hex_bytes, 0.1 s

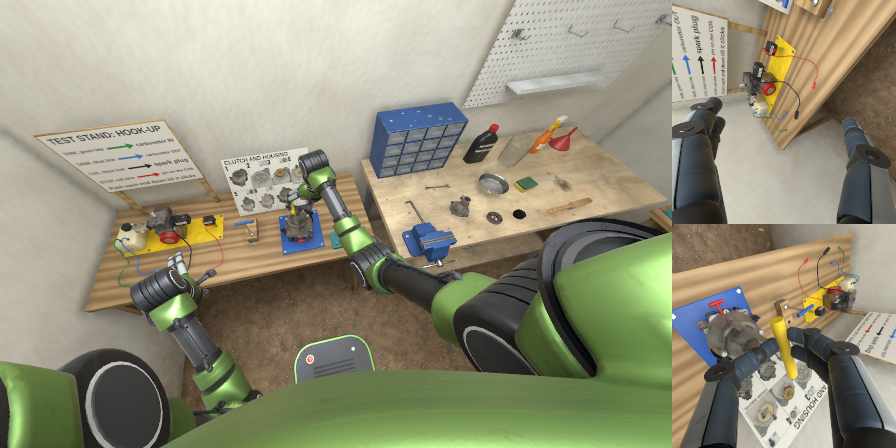R -163 693 508, -67 75 -1, -75 -67 -2, 8, tips 0 -13 144, 12 10 145, -12 13 146. L -457 686 235, -46 65 61, 39 76 -51, 126, tips 0 75 145, 12 -74 147, -12 -74 147. Base. Head -12 58. Camera 1834, 0 85 53, 100 0 0

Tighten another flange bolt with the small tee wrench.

7FD7FC8068007DD827FFF800800800800806812800800800800800800800800800000800800800800800800800800800800800800800800
